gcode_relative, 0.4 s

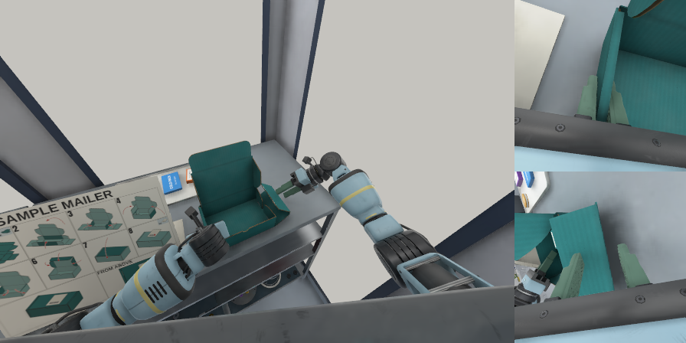R 549 -146 69, 5 75 -66, 27 -64 -72, 46. L 434 135 34, 63 24 -74, 37 -93 2, 10. Base. Head -5 42. Camera 93 -7 599, 74 -6 -67, -9 -100 0

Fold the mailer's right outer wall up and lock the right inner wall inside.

T1 G91 G1 X-9.5 Y20.6 Z-0.6 A0.5 B0.3 C-0.4 S46.3
T2 G91 G1 X0.0 Y0.0 Z0.0 A0.0 B0.0 C0.0 S8.8
